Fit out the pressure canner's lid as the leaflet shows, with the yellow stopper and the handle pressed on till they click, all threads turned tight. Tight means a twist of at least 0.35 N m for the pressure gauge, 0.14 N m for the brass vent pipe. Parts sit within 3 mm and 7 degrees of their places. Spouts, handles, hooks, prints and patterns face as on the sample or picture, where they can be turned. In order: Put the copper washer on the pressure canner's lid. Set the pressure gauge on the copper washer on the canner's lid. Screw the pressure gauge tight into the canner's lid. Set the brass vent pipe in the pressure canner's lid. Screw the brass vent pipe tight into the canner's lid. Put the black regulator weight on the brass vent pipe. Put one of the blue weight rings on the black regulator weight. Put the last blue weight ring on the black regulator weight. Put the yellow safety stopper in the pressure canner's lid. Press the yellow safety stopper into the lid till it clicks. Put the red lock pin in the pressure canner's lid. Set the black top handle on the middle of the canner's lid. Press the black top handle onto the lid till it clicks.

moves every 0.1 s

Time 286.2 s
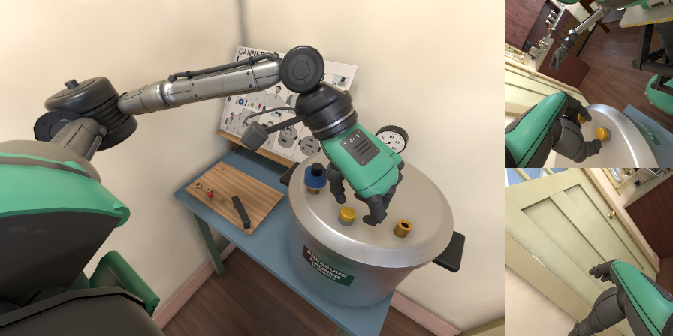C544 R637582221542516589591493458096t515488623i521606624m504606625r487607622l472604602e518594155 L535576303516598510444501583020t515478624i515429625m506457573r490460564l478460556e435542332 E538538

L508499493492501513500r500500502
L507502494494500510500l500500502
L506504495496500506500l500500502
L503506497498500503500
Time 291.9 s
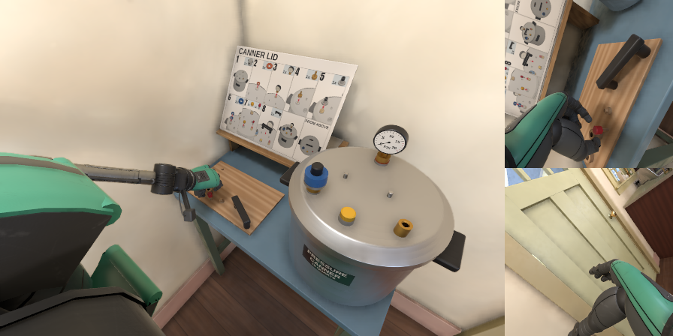C544 R636582221542516589591493458096t515488623i521606624m504606625r487607622l472604602e518594154 L454639369479591537413500451016t515475624i515431625m506457574r490460566l479461560e393539301 E538538

L500510502
L499508501
hold
hold
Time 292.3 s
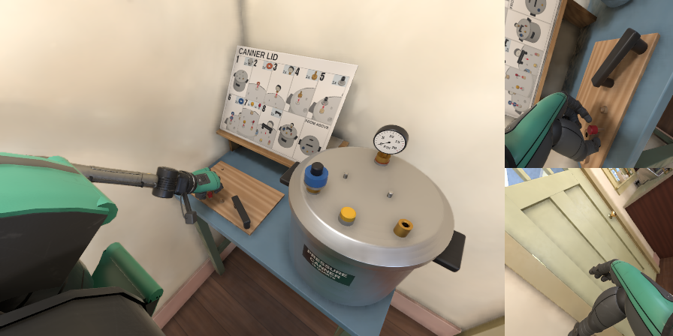C544 R636582221542516589591493458096t515488623i521606624m504606625r487607622l472604602e518594154 L454642370479591537413500451016t515475624i515431625m506457574r490460566l479461560e394540303 E538538

L500500500
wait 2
Lt500497500i500502500
Lt500494500i500504500
Li500504500
Lt500495500i500505500
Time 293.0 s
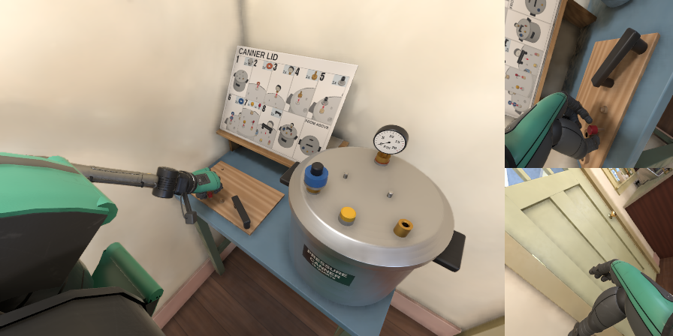C544 R636582221542516589591493458096t515488623i521606624m504606625r487607622l472604602e518594154 L454642370479591537413500451010t515471624i515434625m506457574r490460566l479461560e394540303 E538538

Lt500496500i500505500
Lt500496500i500505500
Lt500496500i501505500
Lt500496500i501505500
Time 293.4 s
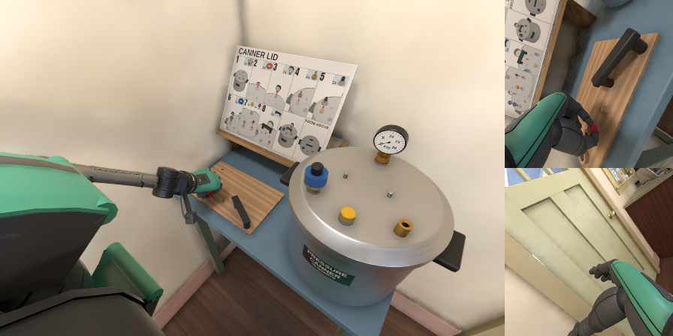C544 R636582221542516589591493458096t515488623i521606624m504606625r487607622l472604602e518594154 L454642370479591537413500451004t515467625i515439626m506457574r490460566l479461560e394540303 E538538

Lt500497499i500503499
Lt501493497i501507497m500500498r500499498l500500498
Lt501489496i501511496m500500497r500500497l501500497
hold
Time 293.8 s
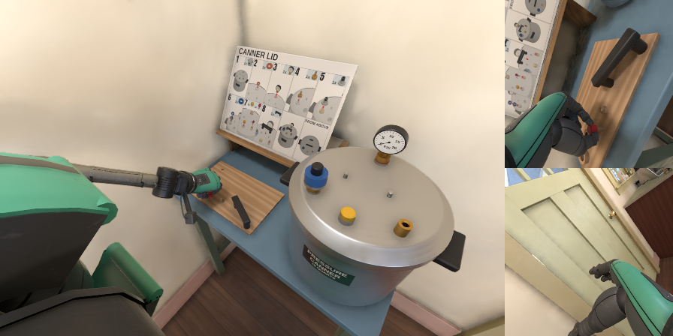C544 R636582221542516589591493458096t515488623i521606624m504606625r487607622l472604602e518594154 L454642370479591537413500451003t515466624i516440625m507457572r490460565l479461558e394540303 E538538

L500498500t501489497i502510497m500500497r500500497l501499497
L501492499m500500497r500500497
L502485497m500500497l500500498
L506474496500503500500m500500497r500500497l500500498
